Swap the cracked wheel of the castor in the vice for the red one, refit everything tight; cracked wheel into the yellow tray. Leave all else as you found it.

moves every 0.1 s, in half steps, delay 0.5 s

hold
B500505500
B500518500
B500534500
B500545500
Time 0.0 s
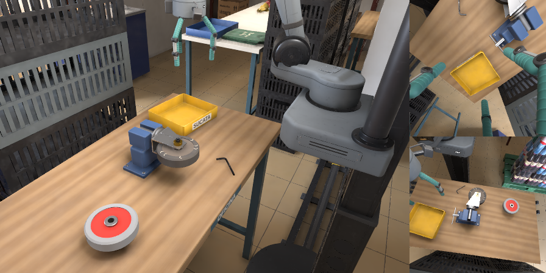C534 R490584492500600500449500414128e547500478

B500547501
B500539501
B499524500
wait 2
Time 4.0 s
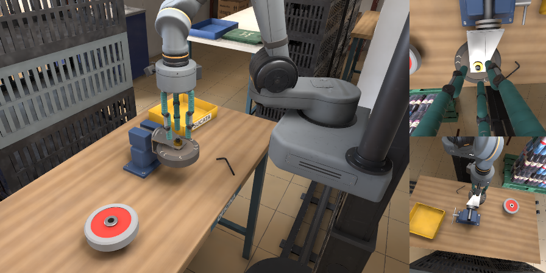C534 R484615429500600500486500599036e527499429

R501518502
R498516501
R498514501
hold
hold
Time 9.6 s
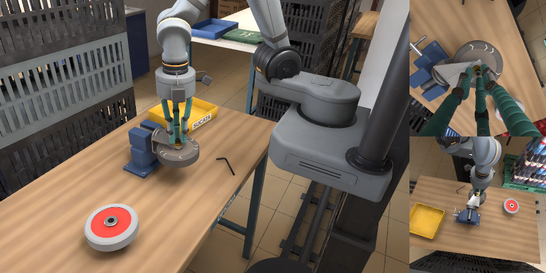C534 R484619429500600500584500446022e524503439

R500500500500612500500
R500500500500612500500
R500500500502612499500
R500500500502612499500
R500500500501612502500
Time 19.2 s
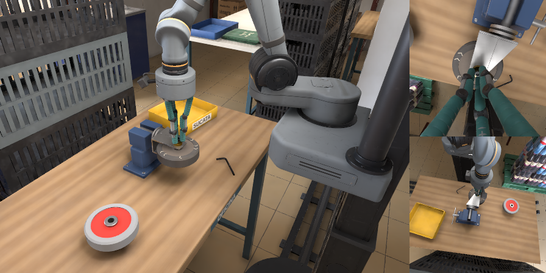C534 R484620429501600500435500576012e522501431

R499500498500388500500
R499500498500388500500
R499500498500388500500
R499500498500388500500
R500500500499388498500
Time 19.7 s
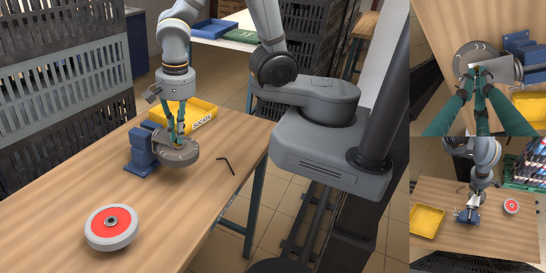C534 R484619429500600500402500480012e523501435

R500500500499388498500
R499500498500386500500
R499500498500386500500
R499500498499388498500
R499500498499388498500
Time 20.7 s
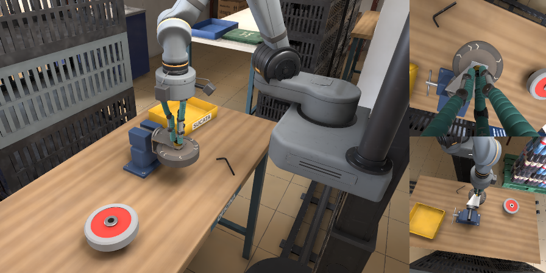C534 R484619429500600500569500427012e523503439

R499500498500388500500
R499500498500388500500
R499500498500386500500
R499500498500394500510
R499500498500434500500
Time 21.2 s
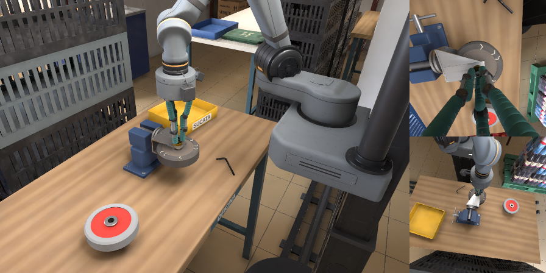C534 R484619429500600500597500525012e524504441

hold
hold
R501500502500500500500
hold
hold
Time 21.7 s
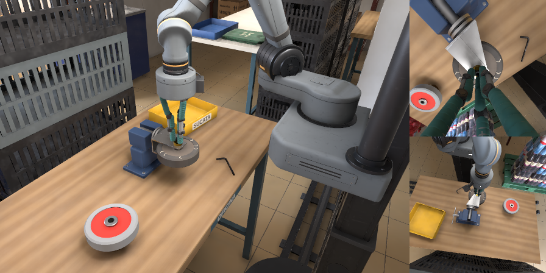C534 R484619429500600500539500592017e524504441

hold
R500500500500548500500
R500500500500596500500
R500500500500612500500
R500500500500612500500
R500500500500614500500
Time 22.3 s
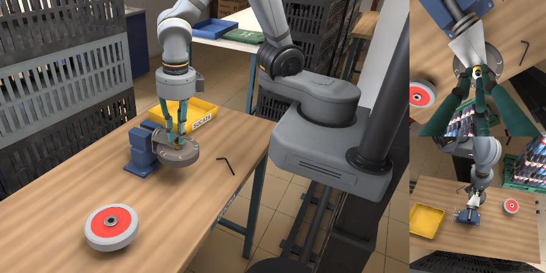C534 R484619429500600500537500593022e525504441

R500500500500614500500
R500500500500612500500
R500500500500612500500
R500500500500614500500
R500500500500612500500
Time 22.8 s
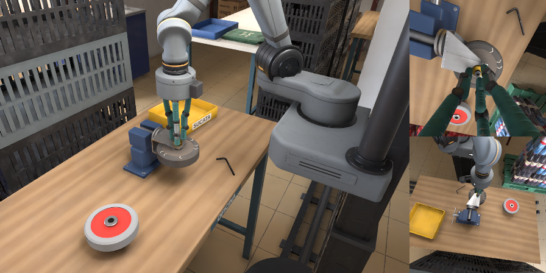C534 R484619429500600500595500531022e524503441

R500500500500612500500
R500500500500612500500
R500502500500614500500
R500502500500614500500e500500497
R500500500501612502500
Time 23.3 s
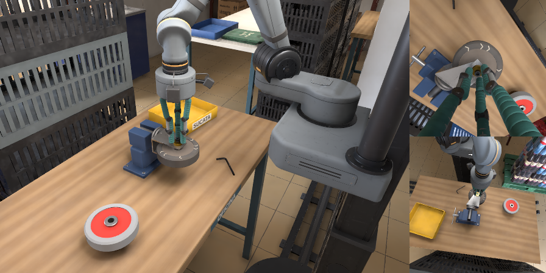C534 R484619429500600500573500431022e524503439

R500498500501612502500
R500500500500612500500
R500502500500614500500
R500500500500614500500
R500500500500612500500
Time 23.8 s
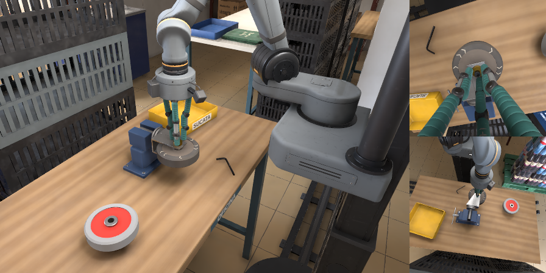C534 R484620429500600500475500403022e523502438

R500500500502612499500
R499500498502612499500
R499500498500612500500
R500500500501612502500
R501500502503612500500
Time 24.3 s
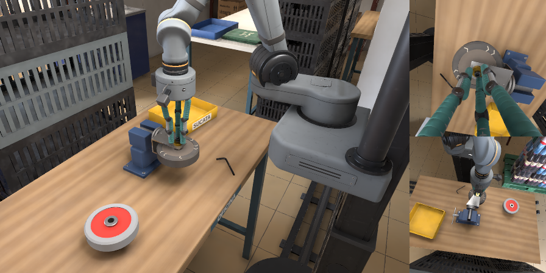C534 R484619429500600500403500475022e523501435

R500500500502606499485e497498492
R499500498500566500500
R500500503500522500500
R501500502
hold
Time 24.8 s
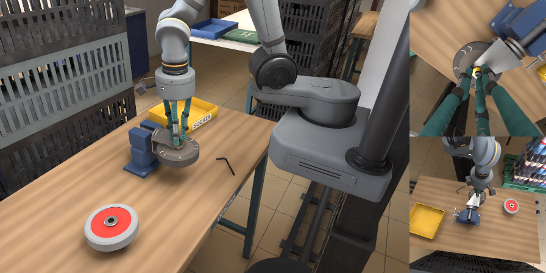C534 R484619429500600500431500572022e523501431

hold
hold
hold
hold
hold
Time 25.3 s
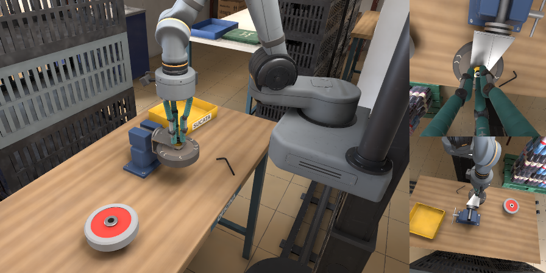C534 R484620429500600500465500593013e522501431

R500500500500454500500
R500500500500406500500
R500500500500388500500
R500500500498386501500
R500500500498386501500
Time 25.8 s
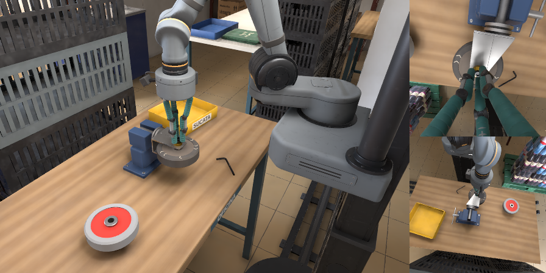C534 R484620429500600500464500593012e522501431

R500500500500388500500
R499500498500388500500
R499500498500386500500
R499500498500388500500
R499500498499386498500
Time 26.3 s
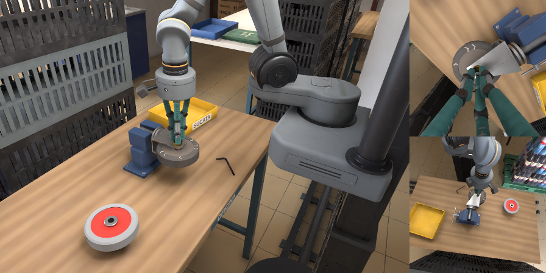C534 R484620429500600500402500521012e523501434

R499500498499388498500
R499500498500386500500
R499500498498386501500
R499500498499388498500
R499500498500386500500
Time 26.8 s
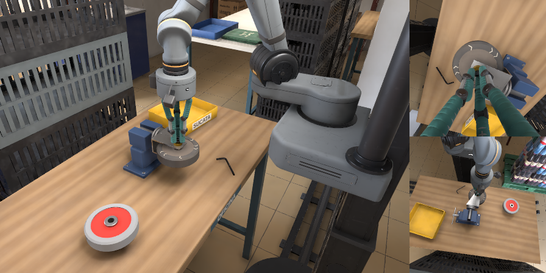C534 R484619429500600501434500425012e523502437

R499500498500386500500
R499500498500388500500
R499500498500388500500
R499500498500386500500
R499500498500386500500
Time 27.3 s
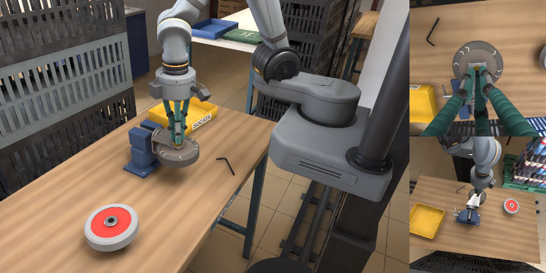C534 R484619429500600500534500406012e524503439

R499498498500386500500
R499498498500386500500
R499498498500386500500
R499498498500388500500
R499498498500386500500
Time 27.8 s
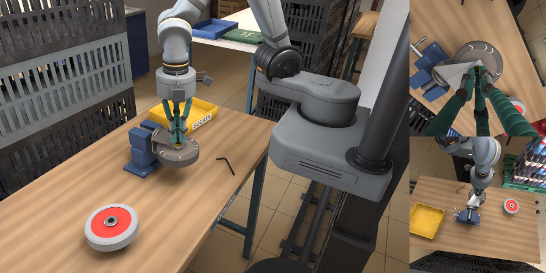C534 R484619429500600500599500484012e524503441

R499498498500394500510
R499498498500434500509
hold
hold
R501502502500500500500
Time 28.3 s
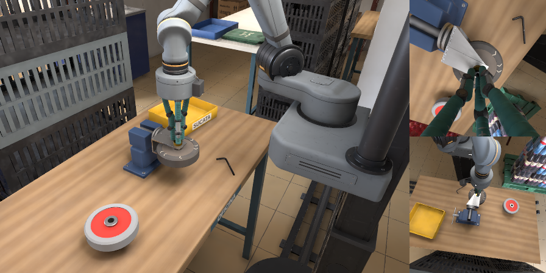C534 R484619429500600500561500579012e524504442

hold
hold
hold
R500500500500550500500
R500500500500600500500
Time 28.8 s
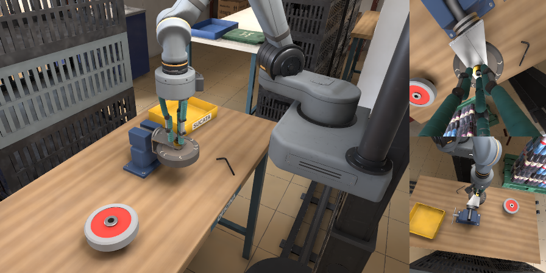C534 R484619429500600500536500593021e525504442

R500500500500618500500
R500500500500618500500
R500500500500618500500
R500500500500618500500
R500500500500618500500
R500500500500618500500
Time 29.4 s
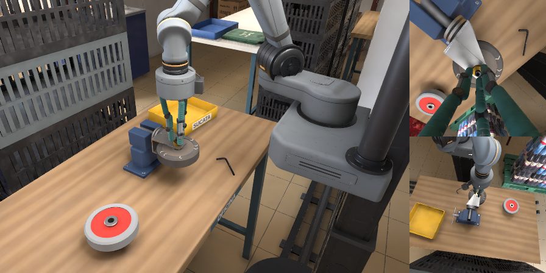C534 R484619429500600500574500567021e524504441

R500500500500616500500
R500500500500618500500
R500500500500618500500
R500500500500618500500
R500500500500618500500
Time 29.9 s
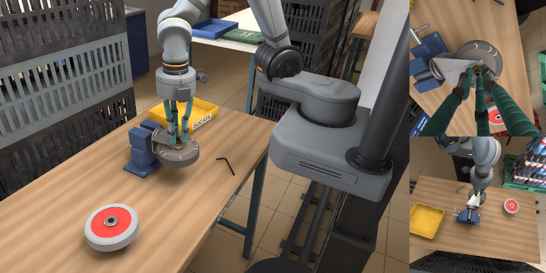C534 R484619429500600500593500463021e524503440

R500500500500618500500
R500500500500618500500
R500500500500618500500
R500500500500618500500e500500497
R500500500500618500500
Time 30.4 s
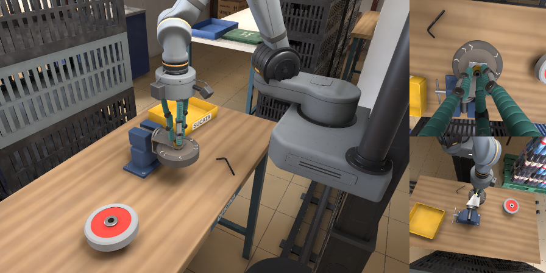C534 R484619429500600500508500400021e524502438

R501500502502618499500
R500500500502620499500
R499500498500618500500
R500500500501618502500
R501500502503618500500
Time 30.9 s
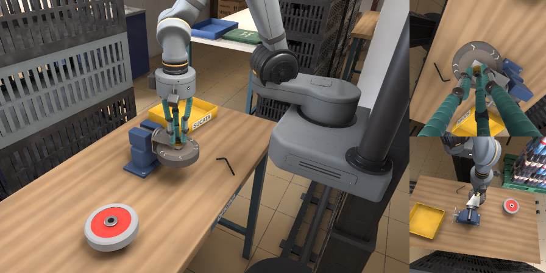C534 R484619429500600500414500449021e523502436

R500500500502610499485
R499500498500568500500
hold
hold
hold
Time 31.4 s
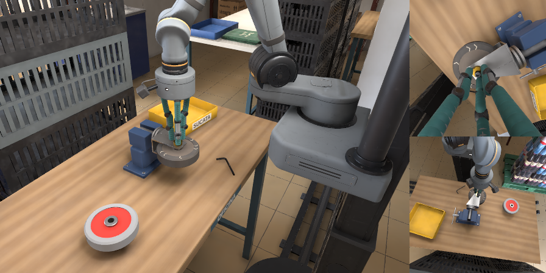C534 R484619429500600500417500555021e523501433

hold
hold
hold
hold
hold
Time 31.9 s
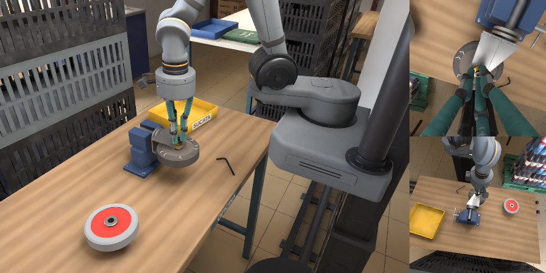C534 R484619429500600500446500584013e523501432

R499498498500452500500
R499498498500402500500
R500498500500382500500
R500498500500380500500
R499496498500380500500
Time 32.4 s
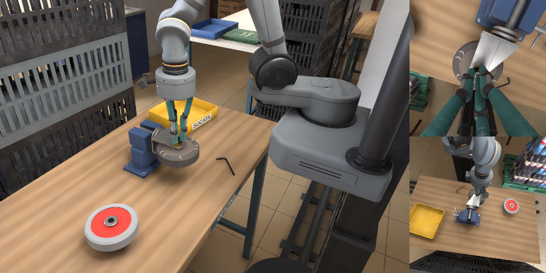C534 R484619429500600500445500584012e523501432

R499496498498382501500
R499496498498382501500
R499496498500382500500
R499496498500382500500
R499496498500382500500
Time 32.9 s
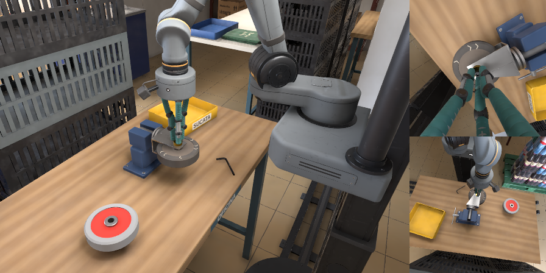C534 R484619429500600500400500508012e523501435

R499494498500382500500
R499494498499382498500
R499494498499382498500
R499494498498382501500
R499494498498382501500
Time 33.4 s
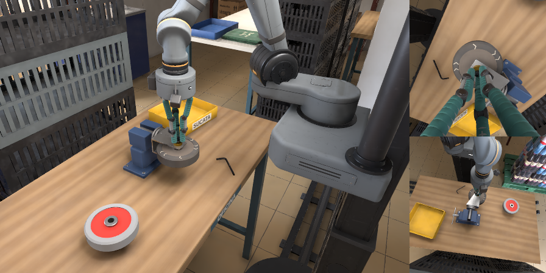C534 R484619429500600501449500414012e524502437

R499494498500382500500
R499492498500382500500
R499492498500382500500
R500492500500382500500
R503498500500380500500
